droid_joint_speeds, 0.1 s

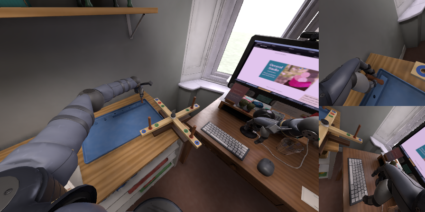R joints 112 71 -124 110 -106 41 -150, 538 -322 183, 0 0 -100, 95 30 0, 42, tips 15 8 124, 15 86 125, 7 44 74, -10 40 66, -22 39 59. L joints 80 31 -96 40 68 -45 43, 761 376 97, 0 0 -100, -93 -36 0, 6, tips 15 -36 124, 24 -55 126, 6 -59 125, -10 -40 63, -21 -39 57. Torso joints 702. Base. Head 17 43. Camera 130 25 639, 70 22 -68, 30 -96 0

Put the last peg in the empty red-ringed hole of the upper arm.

[0.00, 0.00, 0.00, 0.00, 0.00, 0.00, 0.00, 0.56, 0.000, 0.000, 0.000, 0.000, 0.000, 0.000, 0.000, 0.000, 0.000, 0.000, 0.000, 0.000, 0.000, 0.000, 0.000, 0.04, 0.05, 0.00, 0.10, -0.03, -0.04, 0.04, 1.00, 0.000, 0.000, 0.000, 0.000, 0.000, 0.000, 0.000, 0.000, 0.000, 0.000, 0.000, 0.000, -0.003, -0.005, -0.012, 0.000, 0.000, 0.000, 0.00, 0.00, 0.00]
